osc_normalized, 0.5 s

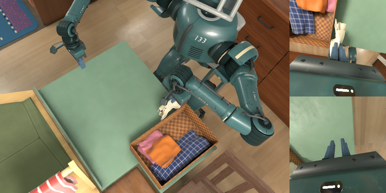R 518 -256 81, 0 25 -97, -1 -97 -25, 20. L 325 159 175, -1 -3 -100, 1 -100 3, 2. Base. Camera 734 437 1212, -28 -31 -91, -79 61 4

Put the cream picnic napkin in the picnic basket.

[0.000, 0.000, 0.000, 0.000, 0.000, 0.000, 0.64, 0.009, 0.210, -0.035, -0.118, 0.000, -0.004, 0.99, 0.000, 0.000, 0.000]
